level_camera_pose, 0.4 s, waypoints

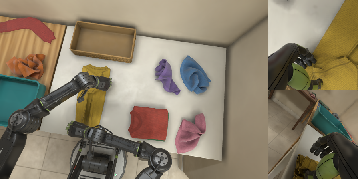R -328 867 -72, -31 95 5, -94 -32 15, 44, tips 15 16 124, 21 75 125, 4 75 126, -12 74 122, -27 77 109. L -203 863 207, -31 84 44, -85 -45 28, 40, tips 15 -19 125, 21 -74 125, 4 -75 126, -13 -75 122, -28 -77 109. Base. Camera 897, 0 98 19, 100 0 0
R418717232469595505406468515044t500500500i500500500m500500500r500500500l500500500 L449716302469584544415455528040t500500500i500500500m500500500r500500500l500500500 B500500500

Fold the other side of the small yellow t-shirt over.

R424714231467594505407467515041t500502500i500501500 L454713300471587539413459526041i499499500
